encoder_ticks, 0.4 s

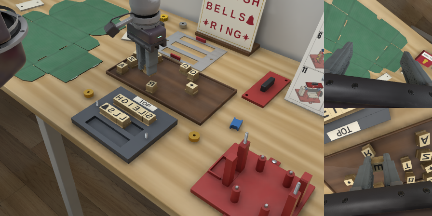R joints 16 58 17 93 0 12 16, 434 -293 869, 0 0 -100, 53 85 0, 23. L joints 1 23 29 91 0 36 -1, 459 198 1052, 0 0 -100, 0 100 0, 94. Torso joints 834. Base. Camera -277 -563 1396, 71 23 -66, 30 -95 -1
2226,2707,2238,3111,2050,2184,2234,23,2064,2308,2381,3088,2047,2462,2032,94,834,0,0,2048

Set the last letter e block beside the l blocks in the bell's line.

2238,2679,2265,3142,2051,2157,1669,0,2064,2308,2381,3088,2047,2462,2033,94,834,0,0,2048
